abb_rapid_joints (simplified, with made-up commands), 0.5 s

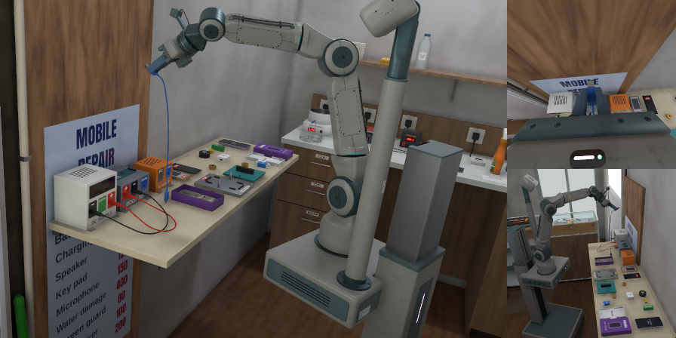R joints 9 14 57 80 -38 48 36, 577 325 1321, 71 28 -64, 36 -93 -1, 16. Torso joints 500. Camera -595 1189 1548, 62 -71 -33, -72 -68 12
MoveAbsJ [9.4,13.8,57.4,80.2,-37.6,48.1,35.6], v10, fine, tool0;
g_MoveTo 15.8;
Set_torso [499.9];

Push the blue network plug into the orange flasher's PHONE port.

g_MoveTo 0.0;
